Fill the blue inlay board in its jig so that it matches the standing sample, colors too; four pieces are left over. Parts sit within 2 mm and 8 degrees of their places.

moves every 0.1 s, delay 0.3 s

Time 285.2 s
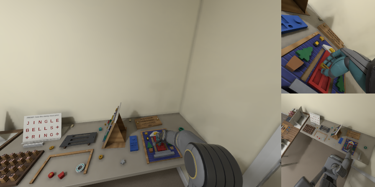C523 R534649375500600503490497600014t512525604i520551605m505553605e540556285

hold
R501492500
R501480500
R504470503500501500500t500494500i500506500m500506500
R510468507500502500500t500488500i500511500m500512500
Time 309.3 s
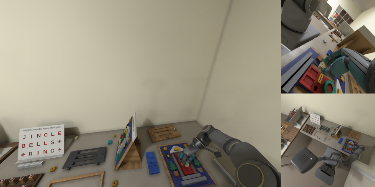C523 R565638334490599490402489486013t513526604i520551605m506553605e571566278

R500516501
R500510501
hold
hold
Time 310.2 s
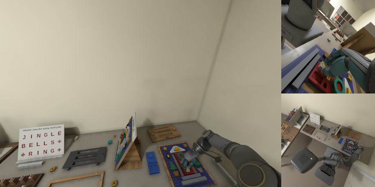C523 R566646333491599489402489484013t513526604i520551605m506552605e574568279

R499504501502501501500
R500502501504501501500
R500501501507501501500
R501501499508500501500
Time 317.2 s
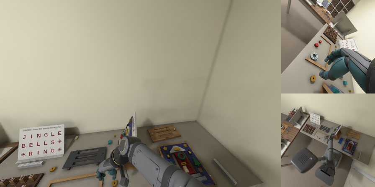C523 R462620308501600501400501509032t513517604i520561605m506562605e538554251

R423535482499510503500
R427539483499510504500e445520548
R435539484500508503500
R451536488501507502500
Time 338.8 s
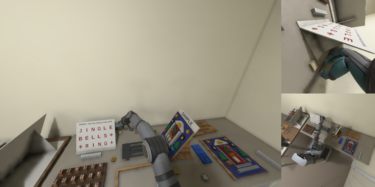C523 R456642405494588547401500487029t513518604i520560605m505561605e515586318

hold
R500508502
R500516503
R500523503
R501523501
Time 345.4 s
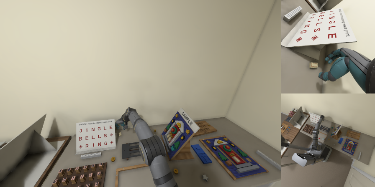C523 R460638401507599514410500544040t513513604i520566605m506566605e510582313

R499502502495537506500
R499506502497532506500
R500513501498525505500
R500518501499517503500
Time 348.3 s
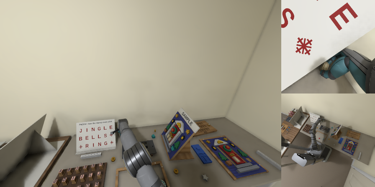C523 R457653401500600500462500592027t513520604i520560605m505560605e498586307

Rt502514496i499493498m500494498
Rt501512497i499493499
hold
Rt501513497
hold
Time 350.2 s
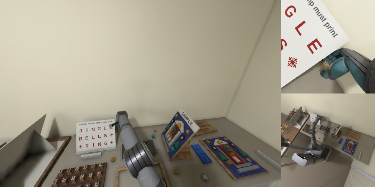C523 R457637400500600500462500592027t512520604i520559605m505560605e499581305

B500445500
B499440500
B499440500
B500444500
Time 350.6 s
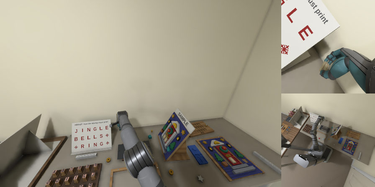C523 R457637400500600500462500592027t513520604i520559605m505560605e502581306

B500453500
B500467500
B500483500
hold
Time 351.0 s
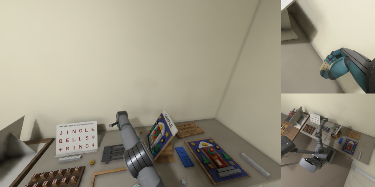C523 R457637400500600500462500592027t513520604i520559605m505560605e500581305

hold
hold
hold
R501486500
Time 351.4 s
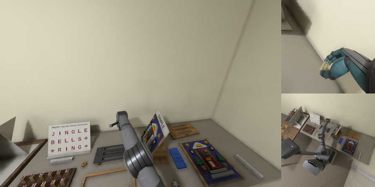C523 R457637400500600500462500592027t513520604i520559605m505560605e499581305

R501472499
R503461492
R504460484
R505465475
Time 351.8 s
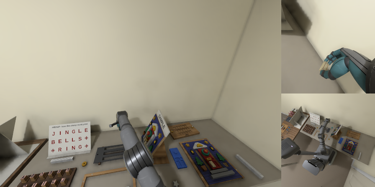C523 R457635400500600500462500592027t513520604i520559605m505560605e499581305

R506470472
R507473470
R507473467
R511463453
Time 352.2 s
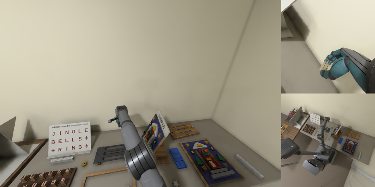C523 R458624396499600500462499592027t513520604i520559605m505560605e501575300

R515455436500501500500
R520458424499503500500
R523472421499504500500
R527488422498507499500
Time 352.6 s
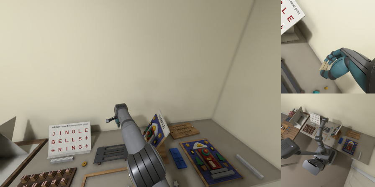C523 R460614384499600501462499592027t513520604i520559605m505560605e505565289

R530497424498509499500
R536499426499513499500
R542498431500518499500
R551498439500525499500
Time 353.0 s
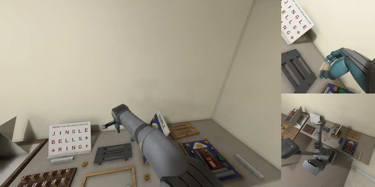C523 R468603354499600500467499594027t513520604i520559605m505560605e535553270

R559498450500532499500e549517477
R563499465499537499500e537516478
R564499478499539499500i498490498m500492498e525513479
R562500491499540499500e513508479
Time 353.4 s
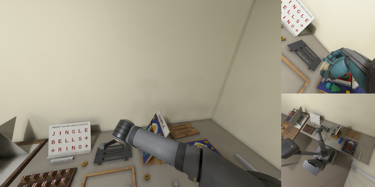C523 R483602331499600501489499599027t513520604i520559605m505560605e559558263

R561499499499541499500e505505480
R560499506499541499500e498501482
R560499509499541499500e493499485
R559500512499541499500t501517496i499491498m500493498e489496488
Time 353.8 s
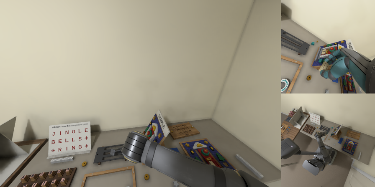C523 R502602323499600501528500596027t513520604i520559605m505560605e566561258

R559500513499541499500e485494492
R559500515500541499500e481492497
R559499515500540499500t501515496i500492498m500494498e479490501
R559499515500540499500t501514496e476489506
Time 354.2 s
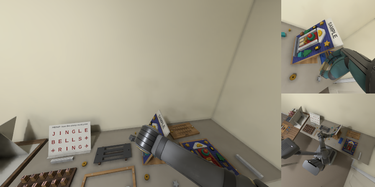C523 R523602325499600500570501572027t513520604i519559605m505560605e565562252

R559499515500540499500t501513497i499493499m500495499e473487512
R559500515500541499500e471487518
R559500514500541499500e469488525
R559500513500541499500
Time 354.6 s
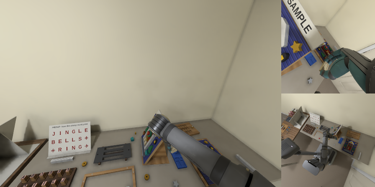C523 R545602331499600500596501526027t512520604i520559605m506560605e556558252

R559499513500540499500t501512497
R560499512500540499500t501511497i500493498
R560501511500540499500t501511498m500495499
R560512510500540498500
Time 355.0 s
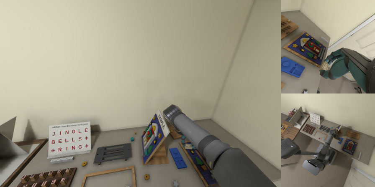C523 R565603335499600500598501478027t512520604i519560606m506560605e545554262

R560525509500540498500t501512497
R561538508500540498500t501513497m500495498
R561546507501539499500
R557550506501536499500t501512497
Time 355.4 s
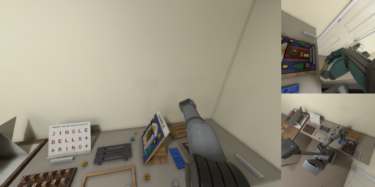C523 R585605339499600499577500436027t512519604i520559605m506560605e531557286

R551552504501532499500
R540550503501526500500
R530546501500519500500t502514497m499494499
R519541501498512502500i499493499
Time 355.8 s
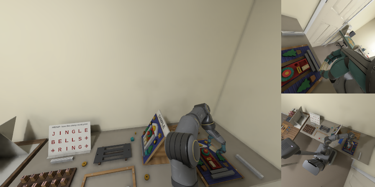C523 R603617340500600499545500410027t512520604i520559605m506560605e535568306

R512535501495507503500m499494498
R507531501493504505500m500494498
R503527501492502506500t501512497
R501521501494500505500t501511497i499493498m500495498
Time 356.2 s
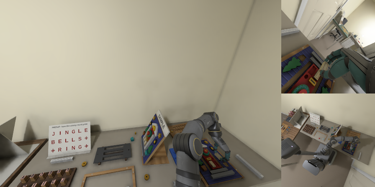C523 R615635341498600498519498402027t513520604i520560605m505560606e549583318

R500514501496499504500t501510498m500496499
R500507501i499494499
Rt501513497i499494499m500496499
Rt501514497i499493499m500495499
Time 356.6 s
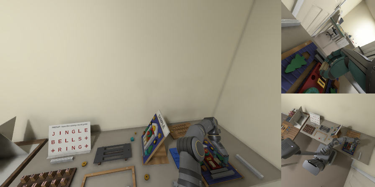C523 R616644341492599490517491402027t513519604i520559605m506560605e554591320

hold
Rt501513497
R500500500500501500500t501511497i500493498
R499502499499502499500t501510498i500494498m499495498
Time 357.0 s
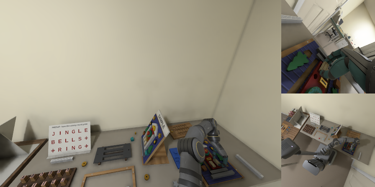C523 R616646341491599489518490402027t513520604i519559606m506560605e554592321

R499504499499503499500t501509498
R499506500t501510498
R500505500t501513497i499493499
R500504501502500500500t501516496i499492498m500494498
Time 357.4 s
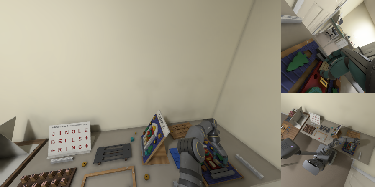C523 R616646341491599488516490402027t513519604i520559605m505560605e554592321

R500502501504500500500
R499501500507500501500
R500501499508501501500
R501500498507501501500
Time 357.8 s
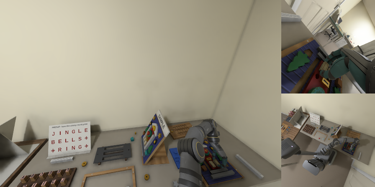C523 R616648341491599489515490402027t513520604i520559605m505560605e554592321

R502500499505500500500
R501500499503500497500
R499501500502500493500
R498501500501500491500
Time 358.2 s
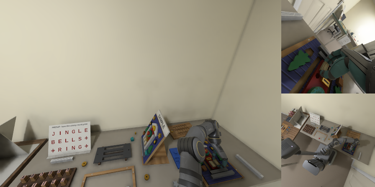C523 R616648341490599498514499401027t513520604i520559605m505560605e553589320

R497502499501500492500
hold
hold
R500499500500500499500
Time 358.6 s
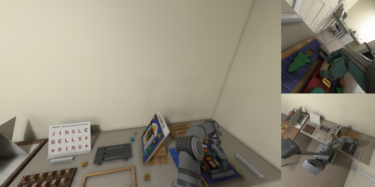C523 R616649341498600500514500401027t512520604i520559605m505560605e549586320

hold
hold
R500500500t502512498i499494499m500495499
Rt501504500i500498500m500498500
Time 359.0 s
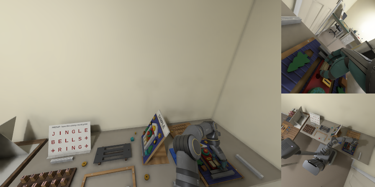C523 R615649341501600501514501401027t512520604i520559605m505560605e548586319

Rt500499500i500501500m500501500
Ri500501500m500501500
Rt500498500i500502500m500502500
Rt500498500i500502500m500503500
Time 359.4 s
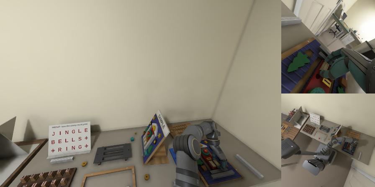C523 R615649341501600501514500401029t513518605i520560605m505560605e548586319

Rt500497500i500503500m500504500
Rt500497500m500503500
Ri500502500
hold
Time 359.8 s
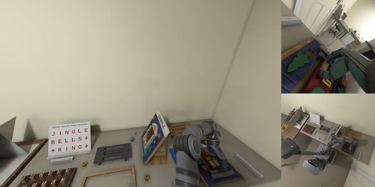C523 R615649341501600501514500401034t512516605i520562605m505563605e548586319

Ri500501500
hold
R500497500i500501500
R500486500
R499473500t500503500i500497500m500497500
R493463500500497500500i500499500m500498500
R485460499500493500500t501510499i500496500m500496499
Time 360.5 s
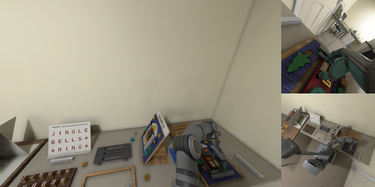C523 R615648341501600501514500401038t512514605i520565605m505565605e548585319

R471457498500486500500t500502500i500499500m500499500
R460453496500481500500t501507499i500496500m500496499
R447448494499475500500t500497500i500499500m500499500
R440445492499471500500
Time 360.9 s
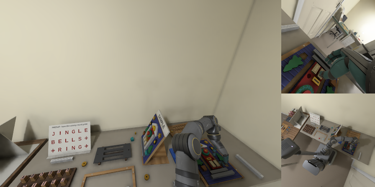C523 R612636341501600501519501402030t513519604i520562605m505562605e545581317

R435443490499469500500i500501500
R434445489499468501500
R434456487498467501500
R434469486498467501500
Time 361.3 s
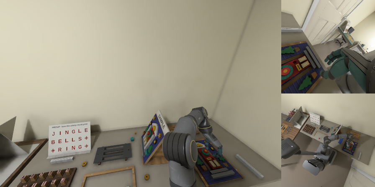C523 R592616338501600502552501414030t513518604i520561605m505560605e529561296

R434483484498466501500
R433492483499466501500
R432497482500466500500
R431498480500465500500
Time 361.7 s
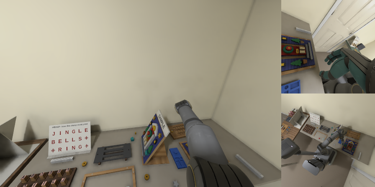C523 R568603334500600501581500441031t513517604i520561605m505561605e541553268

R430499479499464500500
R429499478499463501500
R426500477499463501500e510503500
R425500477499462501500e504501506
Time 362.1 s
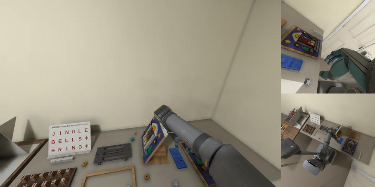C523 R545602327501600501598500480031t513517604i520561605m505561605e553556259

R423500478499461500500e496498511
R422500482499461500500e486495513
R421500491499462501500
R422500503499465501500
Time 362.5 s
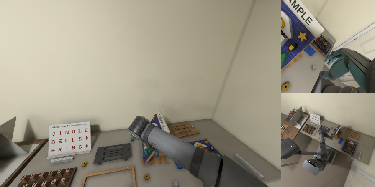C523 R519602319500600501597499525031t513517604i520561605m505561605e555556260

R431503525499472501500
R443509546499481501500
R461523565500492501500
R476537576500500501500
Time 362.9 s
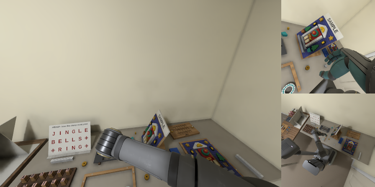C523 R493602319501600500578499563031t513517604i520561605m505561605e544553265

R489547582501507501500
R497551584501511501500
R502551584502514501500
R506551583501515501500
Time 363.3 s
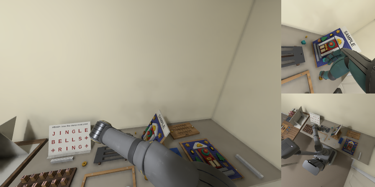C523 R482611339501600499574500567031t513517604i520561605m505561605e528553269

R508548577501514501500
R509544569501513500500
R507538553501510500500
R506531537501508501500
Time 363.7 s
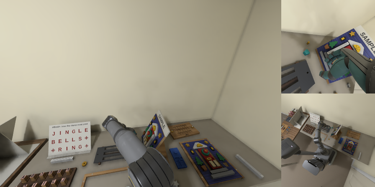C523 R483630370501600499585500552031t513517604i520561605m505561605e503567289

R504520521
hold
hold
R501501500501500500500
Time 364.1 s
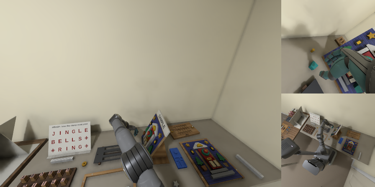C523 R485641384500600499590500543031t513517604i520561605m505561605e497580302

R501500500
hold
R501501501
R499507505
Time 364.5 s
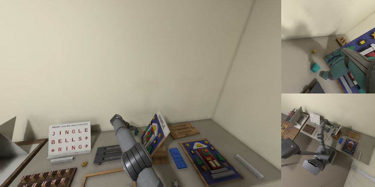C523 R485642385500600500590500543031t513517604i520561605m505561605e497581303

R497515509
R497520509
R498521505
R500517501
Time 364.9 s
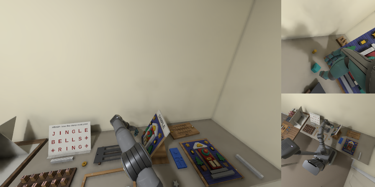C523 R484644386500600500590500543031t513517604i520561605m505561605e497583304

R500513500t500503500i500497500m500498500
R501508500t500505500i500495500m500496500
R500505500
Rt500504500i500495500m500496500
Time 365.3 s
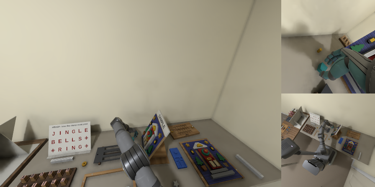C523 R484650388500600500590500543030t513518604i520561605m505560605e496586306

Rt500504500i500496500m500496500
Rt499500500i500499500m500500501
Rt500507498i499497499m500498499
Rt501514496i499494498m500495498
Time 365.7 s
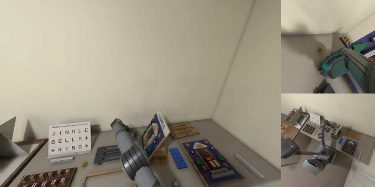C523 R483652388500600500590500543020t513522604i520555605m505556605e495586306

Rt502518494i499492497m499492496
Rt502516495
R501497500t502516495i499491497m499491497
R501486500
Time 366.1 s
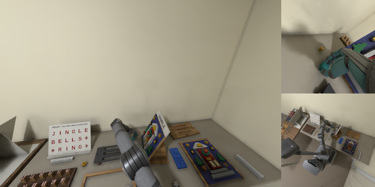C523 R483652388500600500590500543018t513525604i520555605m506555605e495586306

R502473499
R503463492500503500500
R505459481500508500500
R508456465500515500500
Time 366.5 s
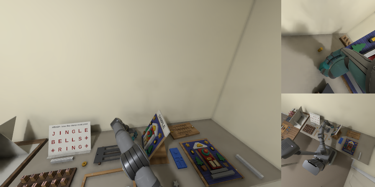C523 R483648388500600500590500543017t513525604i520554605m505554605e496585305

R512453449500520500500
R516448434500526501500
R521445425500529501500
R527443421500531500500
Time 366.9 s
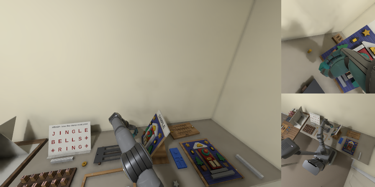C523 R485635380500600501594500533017t513525604i520554605m505554605e497579301

R533443421500530500500
R542448426500527500500
R552457432499523500500
R564472446499515500500
